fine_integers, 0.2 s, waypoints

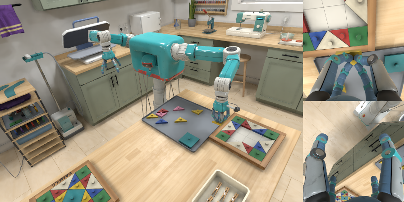R 417 -40 297, 0 0 -100, 0 100 0, 126, tips 0 -73 123, 72 0 123, 0 72 123, -72 0 123. L 261 693 106, 2 8 -100, 82 57 7, 10, tips 0 11 122, 11 0 122, 0 -12 123, -12 0 123. Base. Camera 1013 978 766, -56 -61 -56, -69 72 -10
41677,-3987,29695,-28,-31397,-4,12610,0,-7258,12321,7238,0,12328,0,7239,12327,-7237,0,12328,26098,69269,10562,-14402,-27687,-1310,963,0,1076,12237,1099,0,12210,0,-1228,12252,-1208,0,12252,0,0,0

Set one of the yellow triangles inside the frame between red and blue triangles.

41716,-3983,29694,-29,-31402,-2,12610,0,-7253,12323,7235,0,12329,0,7235,12329,-7235,0,12329,25386,74340,10240,-14343,-27584,-1603,0,0,326,11851,39,0,11637,0,-67,11673,-65,0,11660,7,0,0
